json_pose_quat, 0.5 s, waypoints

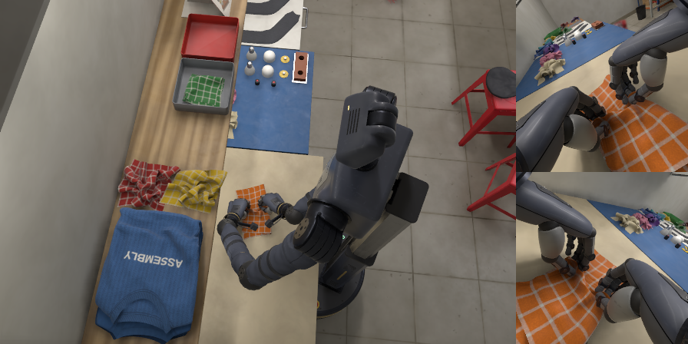R 311 11 15, 24 12 -96, 82 -56 13, 0, tips 17 49 118, 21 61 124, 4 60 123, -12 64 121, -28 63 110. L 370 54 15, -17 -20 -96, -33 94 -14, 0, tips 17 -47 119, 21 -60 124, 4 -60 124, -12 -64 121, -28 -61 109. Base. Camera 97 559 1784, 16 -36 -92, -90 -44 1
{"right": {"position": [0.311, 0.011, 0.015], "rotation": [0.002, 0.873, 0.468, 0.135], "gripper": 0.000, "thumb": [0.017, 0.049, 0.118], "index": [0.021, 0.061, 0.124], "middle": [0.004, 0.060, 0.123], "ring": [-0.012, 0.064, 0.121], "little": [-0.028, 0.063, 0.110]}, "left": {"position": [0.370, 0.054, 0.015], "rotation": [0.102, 0.158, -0.978, 0.087], "gripper": 0.000, "thumb": [0.017, -0.047, 0.119], "index": [0.021, -0.060, 0.124], "middle": [0.004, -0.060, 0.124], "ring": [-0.012, -0.064, 0.121], "little": [-0.028, -0.061, 0.109]}, "base": [0.000, 0.000, 0.000]}

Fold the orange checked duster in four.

{"right": {"position": [0.307, 0.014, 0.014], "rotation": [0.006, 0.873, 0.468, 0.137], "thumb": [0.019, 0.066, 0.110], "index": [0.020, 0.045, 0.118], "middle": [0.004, 0.053, 0.122], "ring": [-0.012, 0.060, 0.120], "little": [-0.028, 0.059, 0.110]}, "left": {"position": [0.368, 0.059, 0.013], "rotation": [0.102, 0.159, -0.978, 0.089], "thumb": [0.018, -0.065, 0.109], "index": [0.020, -0.043, 0.118], "middle": [0.004, -0.052, 0.121], "ring": [-0.012, -0.061, 0.121], "little": [-0.028, -0.058, 0.109]}}
